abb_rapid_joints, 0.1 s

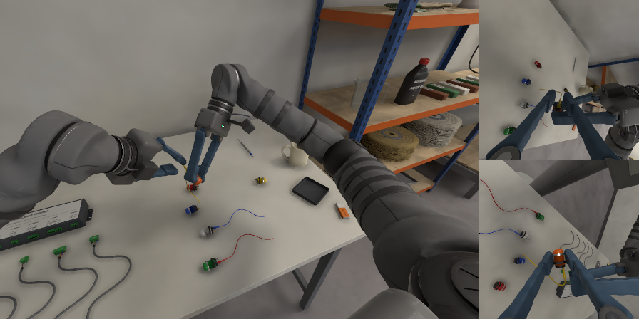R joints 69 37 -49 88 -113 129 -28, 497 -125 224, -35 57 -74, -47 58 66, 23. L joints 75 23 -64 117 -150 91 73, 527 -87 255, 47 -57 -67, 3 -75 66, 16. Camera 96 -40 589, 70 -36 -62, -46 -89 0
T_ROB_R: MoveAbsJ [68.9,37.1,-49.5,88.3,-113.3,129.0,-28.0], vmax, fine, tool0;
T_ROB_R: g_MoveTo 23.4;
T_ROB_L: MoveAbsJ [75.2,23.1,-63.9,117.3,-149.7,90.6,73.3], vmax, fine, tool0;
T_ROB_L: g_MoveTo 16.0;

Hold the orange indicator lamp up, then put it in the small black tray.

T_ROB_R: MoveAbsJ [70.1,38.4,-51.0,88.2,-113.8,130.1,-30.0], vmax, fine, tool0;
T_ROB_R: g_MoveTo 0.0;
T_ROB_L: MoveAbsJ [80.3,27.7,-62.1,121.3,-143.7,97.5,71.6], vmax, fine, tool0;
